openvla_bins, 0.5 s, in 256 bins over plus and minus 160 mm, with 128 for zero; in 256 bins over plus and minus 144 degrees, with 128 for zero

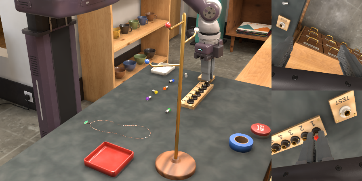R 243 -49 1151, 5 90 43, 68 -35 64, 10. L 274 -284 1272, 0 90 44, 26 -43 87, 94. Camera 526, -1 -89 -45

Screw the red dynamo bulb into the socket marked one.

128 128 128 131 179 153 24 128 128 128 128 128 128 255
